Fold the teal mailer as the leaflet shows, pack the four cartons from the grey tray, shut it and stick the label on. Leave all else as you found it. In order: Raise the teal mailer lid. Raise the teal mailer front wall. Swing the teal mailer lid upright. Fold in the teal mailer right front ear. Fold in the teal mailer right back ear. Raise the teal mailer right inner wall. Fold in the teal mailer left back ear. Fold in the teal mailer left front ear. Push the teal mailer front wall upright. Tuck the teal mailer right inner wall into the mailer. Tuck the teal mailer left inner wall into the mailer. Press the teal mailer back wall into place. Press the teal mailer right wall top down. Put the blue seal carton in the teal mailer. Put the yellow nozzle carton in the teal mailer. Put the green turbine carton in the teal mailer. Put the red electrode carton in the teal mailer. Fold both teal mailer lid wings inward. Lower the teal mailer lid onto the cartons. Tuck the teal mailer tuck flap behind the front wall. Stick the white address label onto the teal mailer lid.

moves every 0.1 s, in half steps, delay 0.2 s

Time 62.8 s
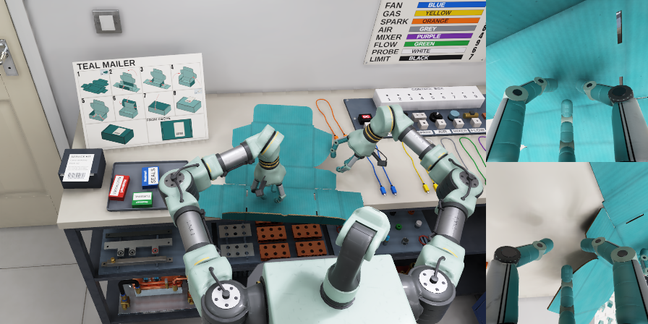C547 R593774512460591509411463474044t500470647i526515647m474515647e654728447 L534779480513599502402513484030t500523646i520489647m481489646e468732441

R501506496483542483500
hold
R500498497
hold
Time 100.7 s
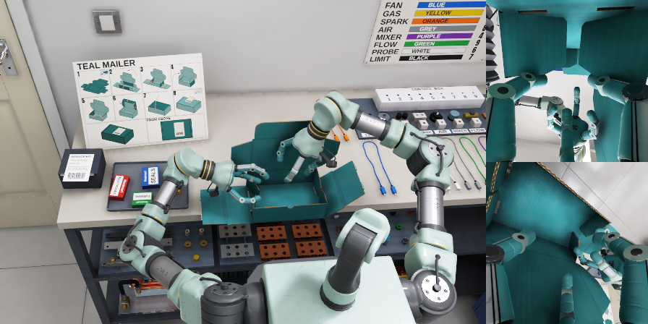C547 R547749482465593493408464483081t500445647i540523647m461522647e629708455 L524763476595530495488552585064t500540646i534481646m465479646e445765415

R503492568500510500500t500511500i496498500
R507490547t500502499i496498499m504497499
R520486494501502501500t500513497i482490495m516489495
R533480443501496501500t500525492i469482486m527482486
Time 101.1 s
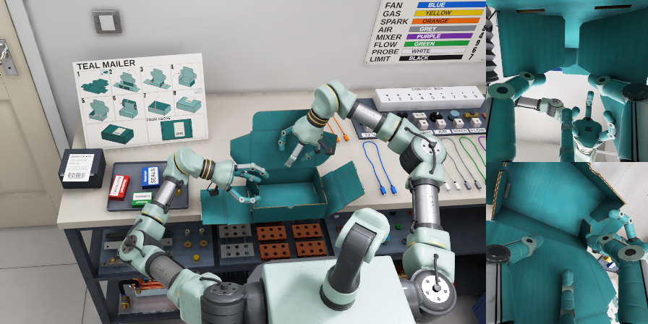C547 R547748493465593495407464487063t500457647i534519647m469520647e625706456 L524763477595531496487551585066t500541646i536479647m465479646e445765416

R546478410501492501500t500529490i468481482m530481483 Li509502500
R559480406503494506500t500495502i513508504m484508505 Li508502500
R577488424506500514500m473515511 L500518500
R596494445509508523500m475515510 Li509501500
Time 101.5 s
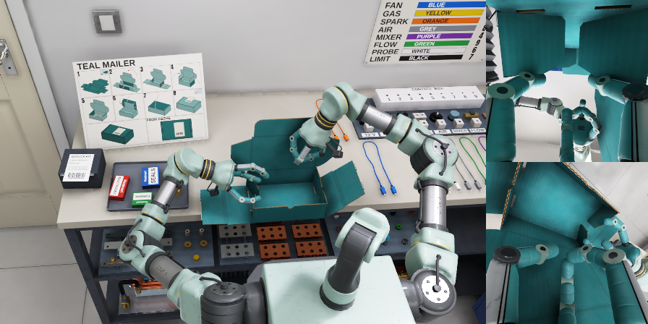C547 R553745485464593495408464485005t500482639i506502635m494503635e631705454 L524763476595531496487551585066t500541646i536480647m465479646e445765415

R610498465512512528500
R616500473512514531500t500499500
R617500478512516534500
R617502478512516534500t500499500i501500500 Lt500511501
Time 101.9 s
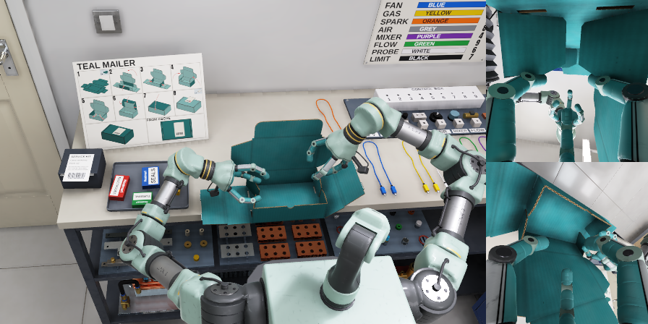C547 R568743476453588503413453486057t500463647i531518646m468518646e653710447 L524763476595531495488551585065t500541646i535480647m465479646e445765415

R616502479510516535500
R602500482509512531500
R566500489506508520500 Li510500500
R531498494
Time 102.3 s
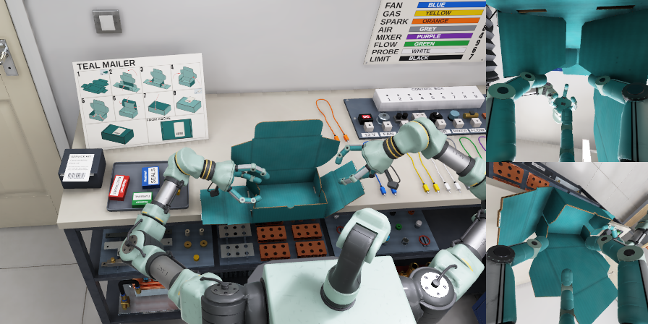C547 R588744473437576514422438491059t500463647i532519646m467519646e676721430 L524763476595531496487551585065t500541647i535480647m465479646e445765415

hold
Lt500510501
hold
hold
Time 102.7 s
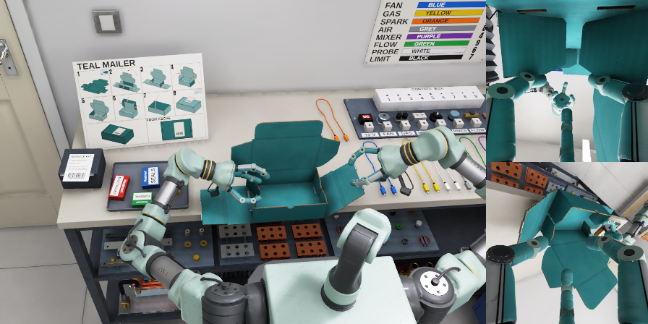C547 R594743472433572517426433491059t500462647i532519646m467519646e684724420 L524763476595531495488551585065t500541647i535480647m465479646e445765415

Li510501500
R496498499
R494498500
hold
R494498500
Li511501500
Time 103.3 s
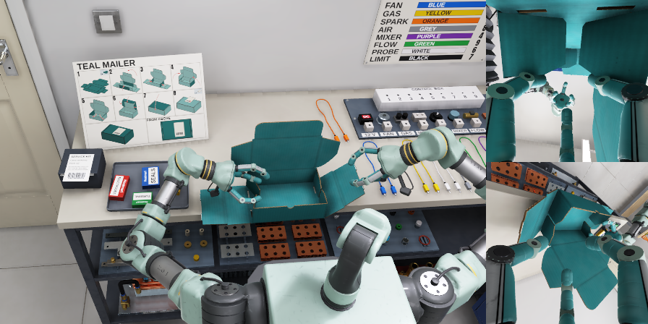C547 R594743472433572517426433491059t500462647i532519646m467519646e684724420 L524763476595531495487551585065t500541647i535480646m465479646e445765415

hold
hold
R453502513494496486500e455478554
R410506529488490472500 Lt500510500
R373508541484486462500 Li511501501
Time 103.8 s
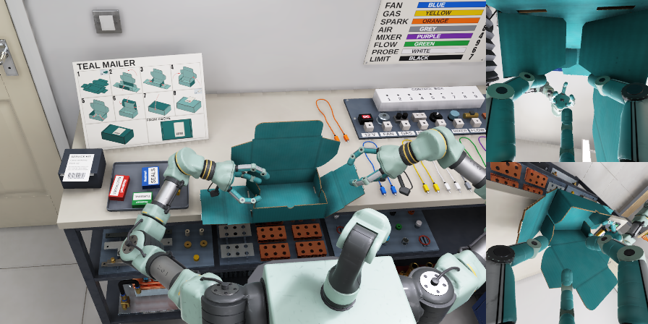C547 R593743472433572517426433491059t500462647i532519646m467519646e683724421 L524763476595531495487551585065t500541647i535480646m465479646e445765415

R367508546484486462500
R382502549488490469500
R401494555493494479500
R423490562
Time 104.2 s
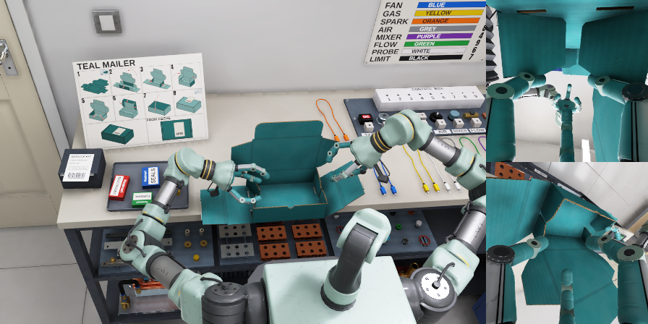C547 R577745478445583506417446490059t500462647i532519646m467519646e665717439 L524763476595531495487552585065t500540646i535479647m465479646e445765416

R440490567
R460494572
R477502575 Lt500510501
R488510569 Li510502500
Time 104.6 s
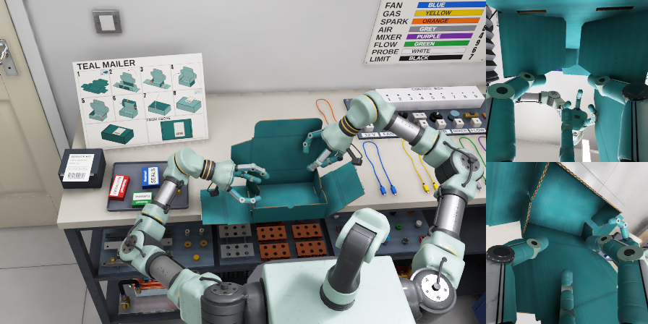C547 R563745488453588501412453490059t500462647i532519646m467519646e647711450 L524763476595531496487551585065t500540646i535479647m465479646e445765416

R492514559
R493518552 Li508503500
R495518548
R496514533m496501501
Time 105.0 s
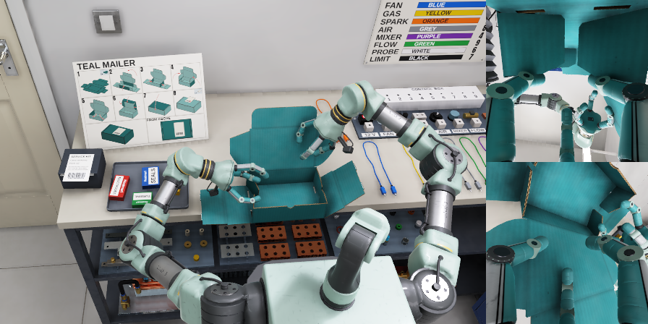C547 R559746499453588501412453490057t500462647i532519646m470518646e638711453 L523763477595531496487551585066t500541646i537479647m465479646e444765415

R497504514m495501501 Li507502500
R501490482
R505480455m494501501 Lt500510502
R509476431m494501501 Li506502500
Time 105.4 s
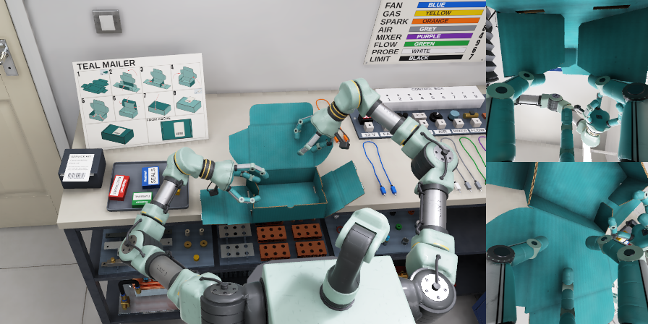C547 R559748505453588501412453490057t500462647i532519646m471519646e634711455 L523763477595531496487550585066t500541646i537479647m465479646e444765415

R512480419m495501501
R522488412m496500500
R539498412m498500500 Li507502500
R569506419m501500499 Lt500510500
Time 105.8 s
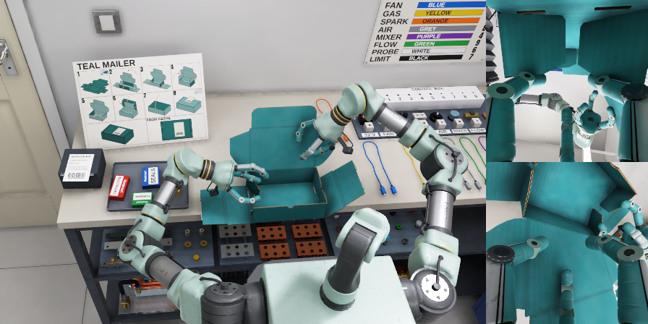C547 R560745496453588502412453490060t500462647i532519646m465519647e640711453 L524763476595531496487551585065t500541647i535480647m465479646e444765415

R597512427499500501500m503500499
R615508437503504511500
R623500441509508523500m502499500
R620490447514512537500
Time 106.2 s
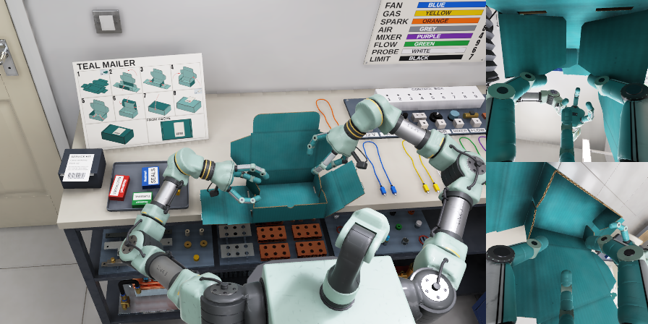C547 R569746483453588503412453490061t500462647i532519646m465519647e654713446 L524763476595531496487551585064t500540647i534480646m465479646e445765415

R607482454519514544500 Li509501500
R573484468513512535500m501500500 Li509501501
R538488484
R510494496 Lt500509500
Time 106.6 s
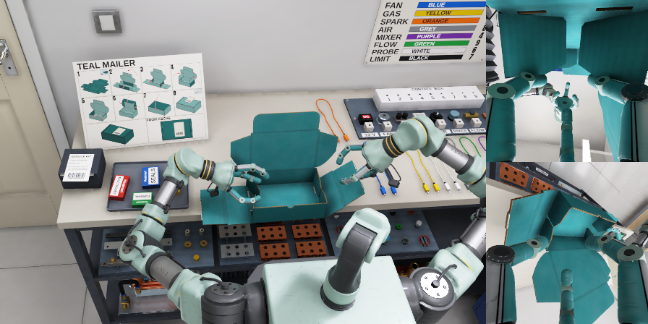C547 R589745474439578512421439491059t500462647i532519646m467519647e678721428 L524763476595531496487551585065t500541647i534480646m465479646e444765415

hold
Li509501500
hold
R501498499 Lt500510501i509501500
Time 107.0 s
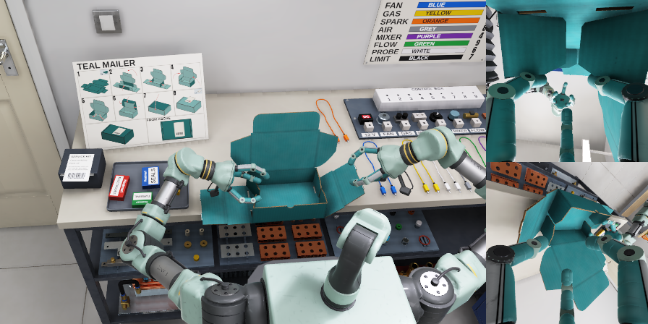C547 R594743472433572517426433491059t500462647i532519646m467519647e684724420 L524763476595531496487551585064t500540646i535480647m465479646e445765415

R524494513497500514500
R554490531496498533500
R575498546492498548500
R580512553492498554500
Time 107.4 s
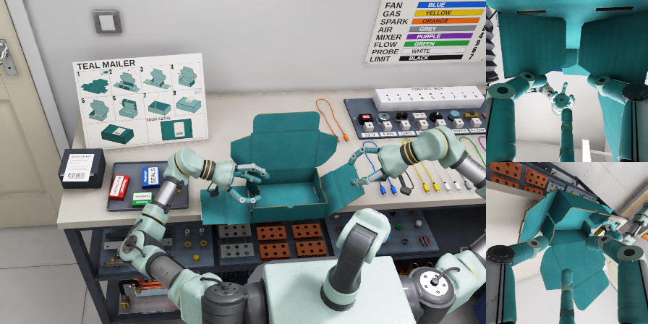C547 R594743472432571516427432491059t500462647i532519646m467519647e684724420 L524763476595531496487551585064t500540646i534480647m465479646e445765415

R553542549493500550500 Li510500501
R519572541495500542500e500550492
R482586524497500528500
R456582510
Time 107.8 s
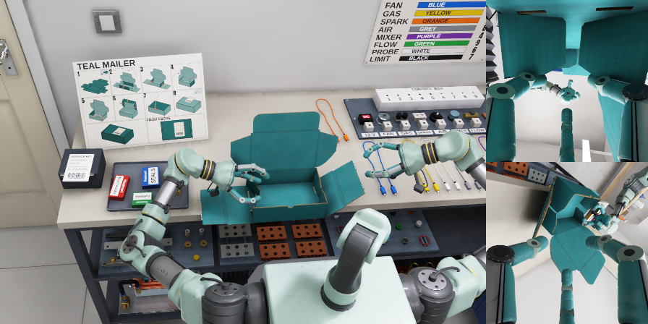C547 R606744480414550512449414494059t500462647i532519646m467519647e688731413 L524763476595531496487551585065t500540646i535480647m465479646e445765415

R441568498
R435558492500500500500
R431526494497494494500 Li510501500
R431488496494486489500
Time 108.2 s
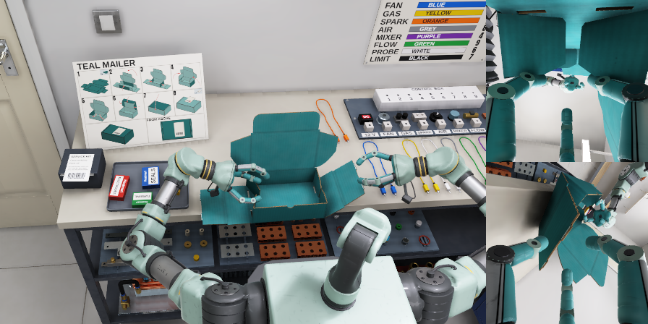C547 R601758483409539512460408495059t500462647i532519646m467519647e687738414 L524763476595531496487551585065t500540646i535480647m465479646e445765415

R426458498494480483500
R424450495491480480500
R418454492493480482500
R415464492491482483500 Lt500510502
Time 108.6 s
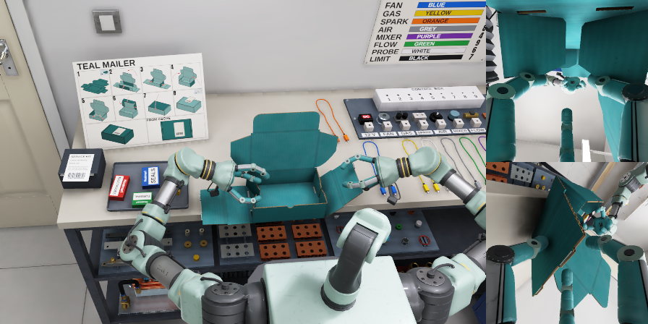C547 R590759482410543505456410495059t500462647i532519646m467519647e682739421 L524763476595531496487551585065t500540646i535480647m465479646e445765415

R412478492493486487500
R411490491494490492500
R409496490t500501500 Lt500509501
R411498491
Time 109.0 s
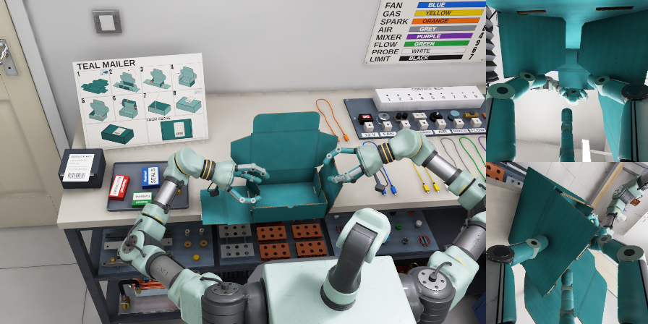C547 R577753481415552493449414494060t500462647i532519646m467519647e672734433 L524763476595531496487551585065t500541647i535480647m465479646e445765415

R426498492 Lt500508500
Rt500505499i495497499m505496499 Lt500507500i507503500
Rt500501500i500499500m500499500
Rt500499500i501500500m499500500 Lt500507500i507504500
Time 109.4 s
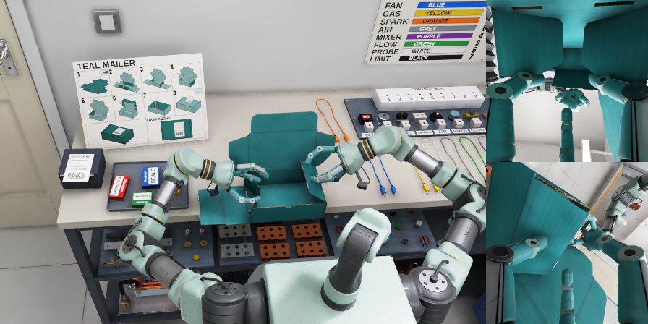C547 R563753480416554491447416494060t500462647i533519646m467519647e664733440 L523763477595531496487551585068t500542647i537478647m465479646e444764415

Li507504500
Rt500497500 Li506504500
Rt500501501i498499500m502499500 Lt500505500
R510502501499500504500t500509501i491495500m510495500 Lt500496500i495505499m507504499
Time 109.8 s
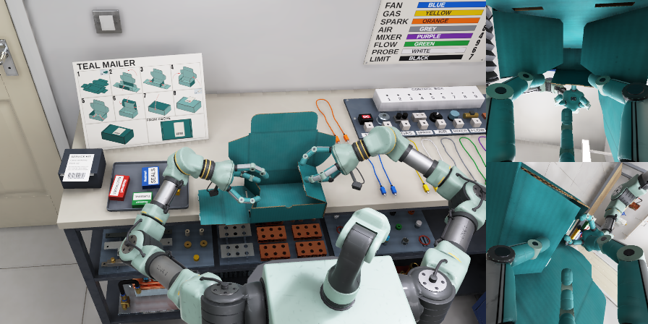C547 R561753480416553491447415494057t500464646i532518646m468518646e663734441 L523763477595531496487551585067t500542647i536478647m465479646e444764415

R524506507499498510500t500510501i490495500 Lt500490498i487509497m513508497
R537508511497498514500t500512500i490495500m510494500 Lt500488498i484511496m515509496
R543508511499498516500t500505500i491495500m504498500 Lt500496499i492506498m507504498
R545508511499500516500t500504500i496498500m504498500 Lt500504501i501500500m498499501
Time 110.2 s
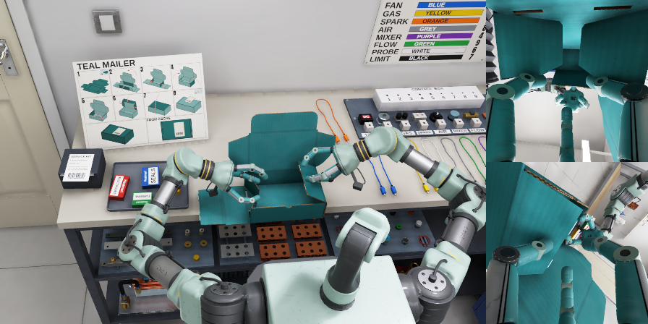C547 R562753480415552490449414494043t500472647i526515646m474515646e664735440 L523764477595532496486551585055t500535646i531481646m470483645e444765415

R544510509499500516500t500499501m502499500 Lt500508502i506497502m493496502
R543516508499500513500t500506498i493496496m509495496 Lt500508502i508496502m493496502
R537522505t500516493i480488489m521488489 Lt500508502i508497502m494497501
R530528504500500497500t500524487i471483480m529483480 Li509497502m495497501
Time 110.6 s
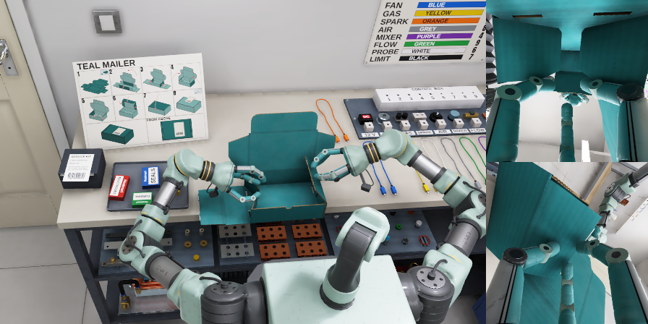C547 R569755482411544489456410495028t500480646i519511646m480512646e667739436 L523765477595531496486551585041t500530644i523485644m475485645e444765415

R521532501501500487500t500517491i479488486m521488486 Lt500507502
R508532500503500475500t500487506i512507507m488507507 Li507498502m497498501
R497530500505500463500i513508508m487508508 Li505499501
R489526497507500456500 Lt500507501i505499501
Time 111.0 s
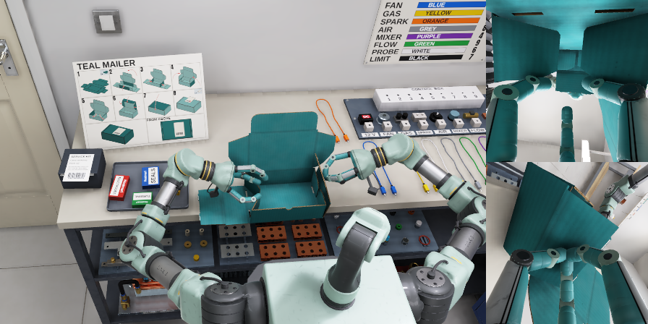C547 R575759483411543489457410495000t500493640i506502639m494503639e670741434 L524765477595531496487551585052t500532645i528482645m469482646e444765415

R486522497507500453500i508505504m492505504
R484516496507500450500i504503502
R483514497507500450500m497501501
R480514497505500449500i503501501m497500501 Li505499501m499500500
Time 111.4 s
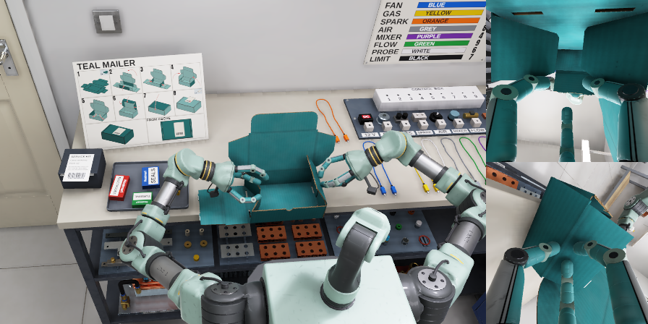C547 R575765483422562490438422492024t500480647i517510646m483510646e667735437 L524764477595531496487551585054t500533645i529482646m467481646e444765415

R479518496505500449500i503499501
R479520496505502449500i504499501
R479526496505502449500i503498502m496498502
R479532496505500449500
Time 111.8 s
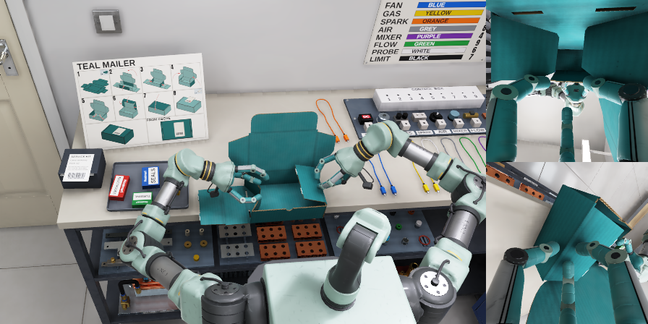C547 R573766483442581493420441490026t500479647i517512646m483512646e661725443 L524764476595531496487551585055t500534645i529482646m467481646e445765415

R479540496505500449500
R484538496504500459500m495499503
Ri503497502
R500508497i501496500m498496500
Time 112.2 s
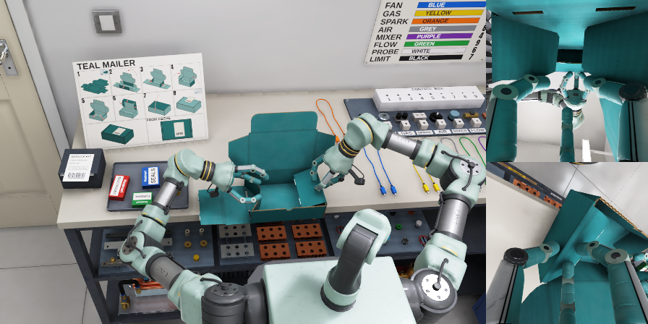C547 R571768483466594496407466488027t500479647i518513647m482513647e650716449 L524764476595531496487551585055t500534645i529482646m466481646e445765415

Ri501496500m499496500
Rt500502499i500495499m500495499
hold
Rm501496499
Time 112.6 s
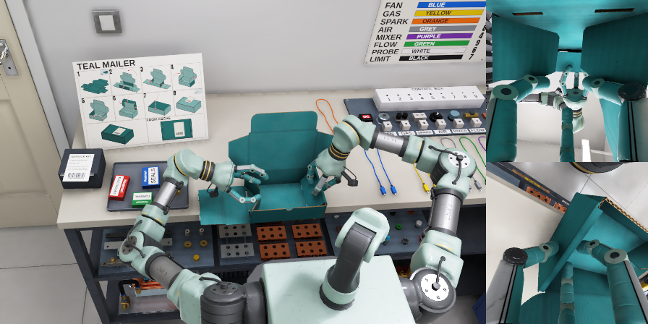C547 R570771483476597497404476488030t500478647i520512648m479512648e645713451 L523764477595531496487551585054t500532645i529481646m466481646e444765415

Rt500502500i499496499m502496499
Rm502496498
Rt500501500i500497498m501497498 L500506500t500497501i497504500m510505499
Rt500500499m501497498 L497492497500494508500t500487498i484511495m522513494
